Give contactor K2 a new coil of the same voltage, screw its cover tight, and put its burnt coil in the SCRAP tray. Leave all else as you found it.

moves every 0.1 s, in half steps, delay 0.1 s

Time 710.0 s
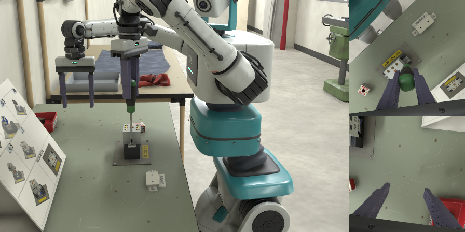C519 R418608596500600500400500492082e466544653 L469586548499600500436500423028e490511476

L500506500502606499500e472536489
L500506500501606497500
L500506500502606499500
L502506499502606499500e478536495
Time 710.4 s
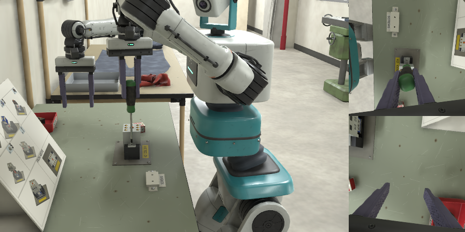C519 R418608596500600500400500492082e466544653 L469586548500600500400500492028e484519474

L502506499502606499500
L500506500499606498500e480534498
L500506500499606498500
L502506499501606497500e481534500
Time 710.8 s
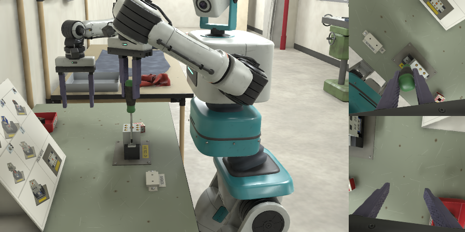C519 R418608596500600500400500492082e466544653 L469586548500600500425500566028e480525474

L501506497501606497500
L501506497501606497500
L501504497501606497500e485532502
L501504497499606498500
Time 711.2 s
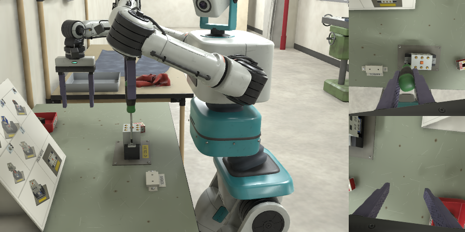C519 R418608596500600500400500492082e466544653 L469586548500600500494500600028e477532475

L501504497499606498500e488528503
L499504498499608498500e497506502
L499504498499606498500e498502501
L499504498500606500500
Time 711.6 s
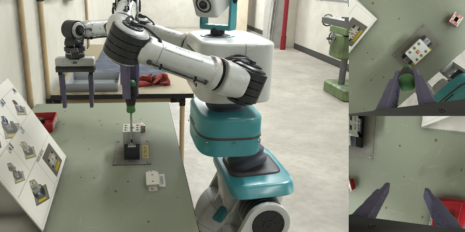C519 R418608596500600500400500492082e466544653 L469586548500600500568500574028e475534475

L499504498500598500500e490524504
L499498498499554498500
L499492498500502500500
L502490499500452500500
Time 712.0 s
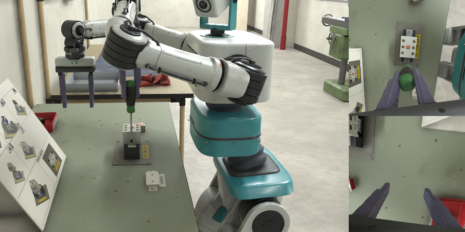C519 R418608596500600500400500492082e466544653 L469586548500600500595500530028e474537476

L502494499500414500500e511474498
L500500500498400501500
L500500500500398500500e514472496
L501498502500398500500
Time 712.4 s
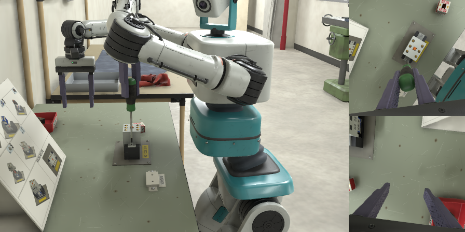C519 R418608596500600500400500492082e466544653 L469585548500600499559500581028e477531475

L500498500500398500500e514472496
L500500500500398500500
L501500502500398500500e517470497
L501500502500398500500
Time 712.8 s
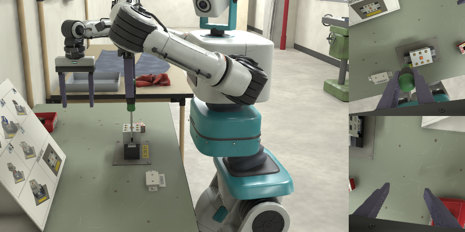C519 R418608596500600500400500492082e466544653 L469585548501600500484500599028e480525474

L500498500500398500500
L500498500500398500500
L498500501498398501500
L500500500498400501500e519470505
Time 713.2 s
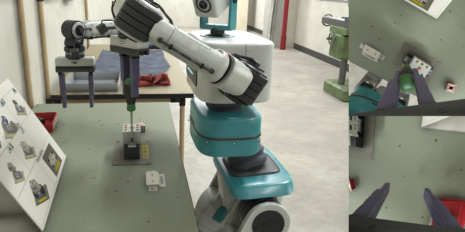C519 R418608596500600500400500492082e466544653 L469585548501600501419500558028e483520474

L500500500500400500500
L500498500500398500500e524466504
L500500500500398500500
L500500500500398500500e527466509
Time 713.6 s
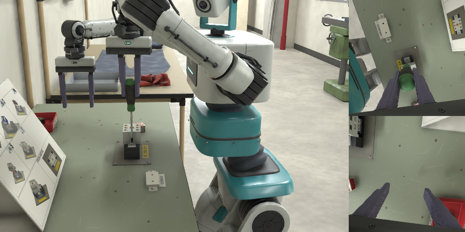C519 R418608596500600500400500492082e466544653 L469585548500600501400500494028e487514475

L500500500500398500500
L498498501500398500500e530466514
L500498500500398500500
L500498500500398500500e532466518
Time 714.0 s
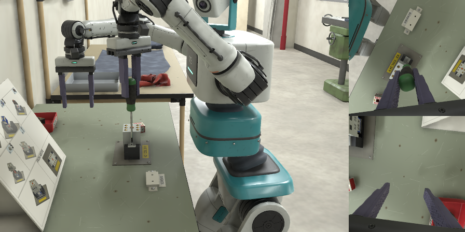C519 R418608596500600500400500492082e466544653 L469585548500600500441500419028e495505478

L500500500500398500500
L500500500500398500500e523478514
L499500498500406500500e509492506
L499508498500442500500
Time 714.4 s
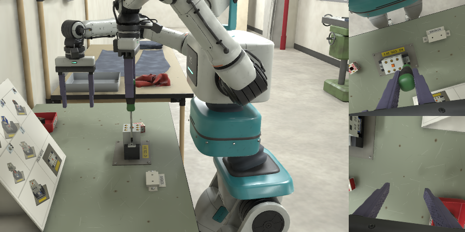C519 R418608596500600500400500492082e466544653 L469585548500600500515500401028e500500481

L500514500500480500500
hold
hold
L500506500
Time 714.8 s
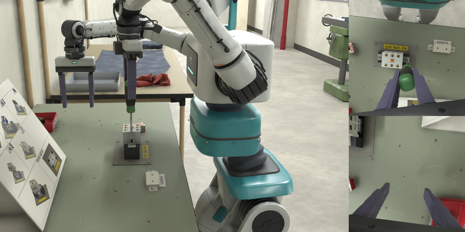C519 R418608596500600500400500492082e466544653 L469586548499600500532500405029e499500482

hold
L500506500500508500500
L500506500500546500500
L500506500500586500500
L500506500502602499500e465536477
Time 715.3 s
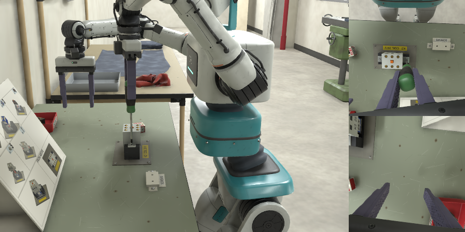C519 R418608596500600500400500492082e466544653 L469586548499600500509500400028e496504480

L500506500502606499500
L500506500502606499500e468538482
L500506500502606499500
L500506500502606499500e471538487
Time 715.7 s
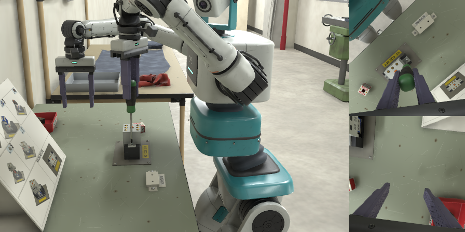C519 R418608596500600500400500492082e466544653 L469586548499600500444500417028e491509477

L500506500502606499500
L500506500502606499500
L500506500501606497500e475536494
L500506500501606497500
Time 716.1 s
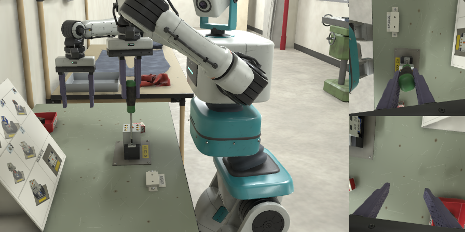C519 R418608596500600500400500492082e466544653 L469586548500600501400500492028e484519474

L503506501500606500500
L502506499502606499500e482534497
L500506500501606497500
L500506500501606497500
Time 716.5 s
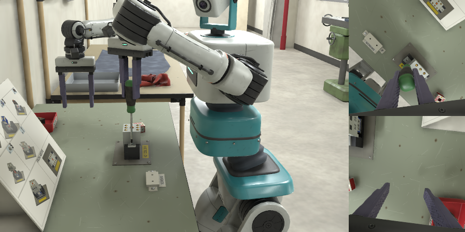C519 R418608596500600500400500492082e466544653 L469586548500600500425500566028e480526474

L502506499501608497500e484530501
L501506497502608499500
L502506499502606499500
L499506498499606498500e484532505
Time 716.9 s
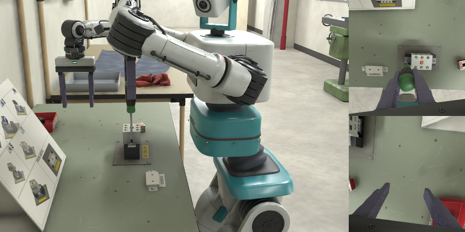C519 R418608596500600500400500492082e466544653 L469586548500600500485500599028e477530474

L499504498499606498500e490522504
L499504498499606498500e497506499
L499504498499606498500e497506502
L499504498500606500500
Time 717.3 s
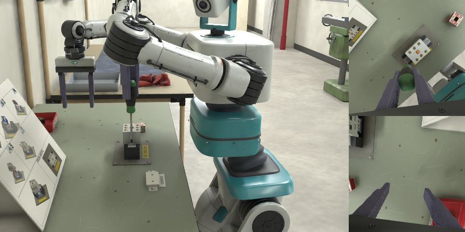C519 R418608596500600500400500492082e466544653 L469586548500600500568500573028e475535475

L499504498500598500500
L499498498499554498500
L500492500499502498500e504488502
L502490499500450500500
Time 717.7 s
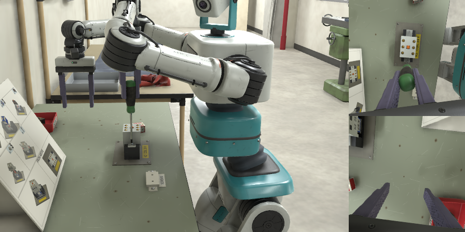C519 R418608596500600500400500492082e466544653 L469586548500600500595500530028e474537476

L502494499498414501500
L500500500498402501500
L500500500500398500500e513472494
L500500500500398500500
